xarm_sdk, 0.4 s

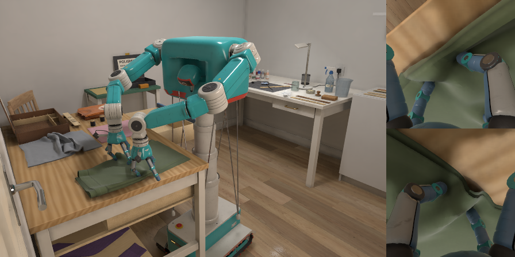R 508 -63 816, 1 0 -100, -100 -4 -1, 42, tips 0 -15 124, 94 0 111, 0 40 123, -92 0 112. L 524 138 816, 1 -1 -100, 100 2 1, 46, tips 0 19 124, 94 0 111, 0 -40 123, -96 0 109. Base. Camera 1108 991 1383, -67 -65 -35, -69 72 -2
right.set_servo_cartesian([507.9, -63.4, 816.0, -179.6, 0.0, -87.9])
right.set_gripper_position(282)
right.move_thumb(0.0, -15.4, 123.8)
right.move_index(93.6, 0.0, 110.9)
right.move_middle(0.0, 39.9, 123.4)
right.move_ring(-92.4, 0.0, 111.9)
left.set_servo_cartesian([524.4, 137.8, 815.9, 179.7, 0.6, 91.3])
left.set_gripper_position(309)
left.move_thumb(0.0, 19.1, 123.7)
left.move_index(94.1, 0.0, 110.5)
left.move_middle(0.0, -40.1, 123.3)
left.move_ring(-95.7, 0.0, 109.1)
base.move(0.0, 0.0, 0.0)

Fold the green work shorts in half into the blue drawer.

right.set_servo_cartesian([507.3, -64.3, 811.7, -179.6, -0.2, -88.1])
right.set_gripper_position(220)
right.move_thumb(0.0, -6.9, 122.9)
right.move_index(96.9, 0.0, 107.7)
right.move_middle(0.0, 39.5, 123.9)
right.move_ring(-96.1, 0.0, 108.2)
left.set_servo_cartesian([522.6, 138.1, 810.6, 180.0, 0.5, 91.4])
left.set_gripper_position(0)
left.move_thumb(0.0, -6.5, 107.5)
left.move_index(88.3, 0.0, 115.2)
left.move_middle(0.0, 0.8, 105.7)
left.move_ring(-88.2, 0.0, 115.2)
